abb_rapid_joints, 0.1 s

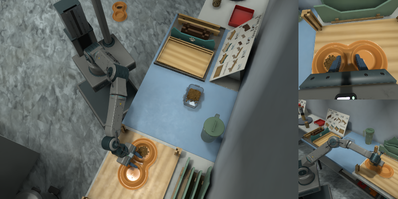R joints -6 55 -52 70 -101 -67 -87, 764 -157 94, 52 28 -81, 50 -87 1, 46. Torso joints 392. Base. Camera 1022 -195 1502, -34 20 -92, 57 82 -4
MoveAbsJ [-5.6,54.6,-51.7,69.7,-100.7,-67.3,-87.3], vmax, fine, tool0;
g_MoveTo 46.4;
Set_torso [391.9];
Set_base [0.0,0.0,0.0];

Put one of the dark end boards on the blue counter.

MoveAbsJ [-7.0,53.8,-55.1,69.0,-99.8,-70.1,-85.8], vmax, fine, tool0;
Set_torso [391.1];
